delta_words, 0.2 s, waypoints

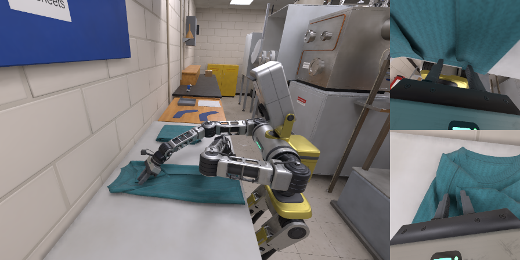R -260 623 735, -61 73 -29, -43 0 90, 27. L 246 622 807, 43 88 -20, 24 10 97, 54. Base. Camera 1501, 2 41 91, 100 -4 0

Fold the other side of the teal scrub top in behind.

R right 2 near 11 cw 1 close 4 L down 1 near 14 tipnear 1 B500500500
